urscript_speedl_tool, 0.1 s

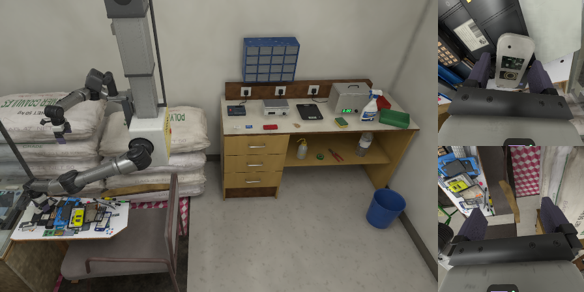R -906 1088 1342, 0 100 0, -6 0 100, 94. L -1068 1434 1101, -5 100 -6, -87 -1 50, 66. Base. Camera 2156, 0 66 76, 100 0 0

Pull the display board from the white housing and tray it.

speedl(in_tool([0.000, 0.000, 0.000, 0.00, 0.00, 0.00]), a=5) # right
rq_move(0) # right
speedl(in_tool([0.000, 0.000, 0.000, 0.00, 0.00, 0.00]), a=5) # left
rq_move(184) # left
set_base([0.000, 0.000, 0.00])
